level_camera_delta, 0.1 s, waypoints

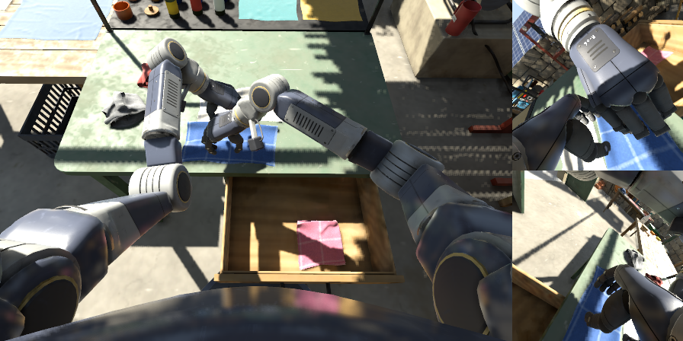R -82 610 359, 1 100 0, -100 1 0, 48, tips 15 15 124, 21 78 126, 4 78 126, -13 79 121, -28 81 109. L -83 611 459, 0 100 0, -100 0 0, 48, tips 15 -15 125, 21 -78 125, 4 -78 125, -13 -79 121, -27 -81 109. Base. Head 0 64. Camera 1480, 0 90 43, 100 -1 0

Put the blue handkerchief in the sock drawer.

R504500500500500501499t500500500m500500500l500500500 L504500500500500501500t500500500i500500501r500500500l500500500 B500502500 E500496
